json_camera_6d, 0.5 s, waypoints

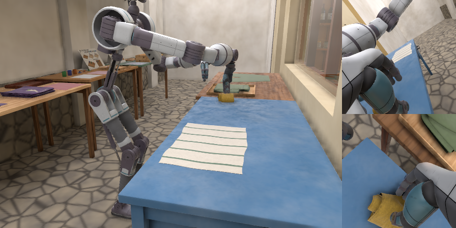R 389 -155 1917, -6 92 -39, 11 39 91, 43, tips 21 28 153, 29 91 155, 6 91 155. L 242 -264 1999, -3 99 -15, 11 15 98, 52, tips 21 -22 153, 30 -94 155, 6 -95 154. Base. Camera 1272, -2 -96 -28
{"right": {"position": [0.389, -0.155, 1.917], "rotation": [-0.992, -0.013, 0.122, 0.107, 0.394, 0.913], "gripper": 0.043, "thumb": [0.021, 0.028, 0.153], "index": [0.029, 0.091, 0.155], "middle": [0.006, 0.091, 0.155]}, "left": {"position": [0.242, -0.264, 1.999], "rotation": [-0.994, -0.013, 0.111, 0.108, 0.149, 0.983], "gripper": 0.052, "thumb": [0.021, -0.022, 0.153], "index": [0.030, -0.094, 0.155], "middle": [0.006, -0.095, 0.154]}, "base": [0.000, 0.000, 0.000]}

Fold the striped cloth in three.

{"right": {"position": [0.399, -0.214, 1.882], "rotation": [-0.959, -0.039, 0.280, 0.280, -0.008, 0.960], "gripper": 0.059, "thumb": [0.021, 0.018, 0.153], "index": [0.030, 0.097, 0.155], "middle": [0.006, 0.098, 0.155]}, "left": {"position": [0.242, -0.264, 1.999], "rotation": [-0.994, -0.013, 0.111, 0.107, 0.149, 0.983], "gripper": 0.052, "thumb": [0.021, -0.022, 0.153], "index": [0.030, -0.095, 0.155], "middle": [0.006, -0.095, 0.155]}, "base": [0.000, 0.000, 0.000]}
